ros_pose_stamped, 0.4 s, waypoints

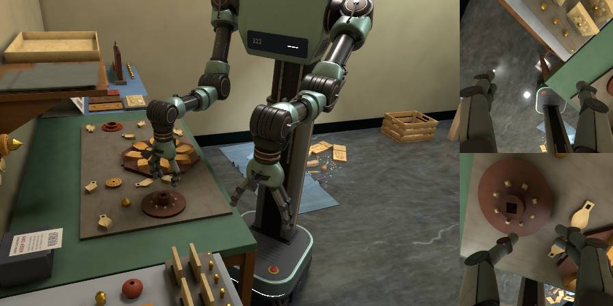R 537 -164 79, -3 0 -100, -15 -99 0, 59, tips 0 -38 146, 12 38 147, -12 38 147. L 656 238 190, 0 0 -100, 0 -100 0, 126, tips 0 75 145, 12 -74 147, -12 -74 147. Base. Camera 1312 516 720, -77 -44 -47, -52 85 5
right_pose: {position: {x: 0.5370, y: -0.1636, z: 0.0787}, orientation: {x: 0.997, y: -0.074, z: -0.014, w: 0.001}}
right_gripper: {position: 0.0591}
right_thumb: {thumb_x: 0.0000, thumb_y: -0.0385, thumb_z: 0.1456}
right_index: {index_x: 0.0115, index_y: 0.0376, index_z: 0.1468}
right_middle: {middle_x: -0.0115, middle_y: 0.0378, middle_z: 0.1469}
left_pose: {position: {x: 0.6564, y: 0.2379, z: 0.1902}, orientation: {x: -1.000, y: 0.000, z: 0.001, w: 0.001}}
left_gripper: {position: 0.1261}
left_thumb: {thumb_x: 0.0000, thumb_y: 0.0751, thumb_z: 0.1454}
left_index: {index_x: 0.0115, index_y: -0.0741, index_z: 0.1465}
left_middle: {middle_x: -0.0115, middle_y: -0.0741, middle_z: 0.1465}
base: {forward: 0.0000, left: 0.0000, turn_left: 0.000}

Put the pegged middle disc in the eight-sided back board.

right_pose: {position: {x: 0.5859, y: -0.1313, z: 0.0709}, orientation: {x: 0.996, y: -0.088, z: 0.000, w: 0.000}}
right_gripper: {position: 0.0593}
right_thumb: {thumb_x: 0.0000, thumb_y: -0.0381, thumb_z: 0.1456}
right_index: {index_x: 0.0115, index_y: 0.0381, index_z: 0.1469}
right_middle: {middle_x: -0.0115, middle_y: 0.0377, middle_z: 0.1470}
left_pose: {position: {x: 0.6562, y: 0.2377, z: 0.1903}, orientation: {x: -1.000, y: 0.000, z: 0.001, w: 0.001}}
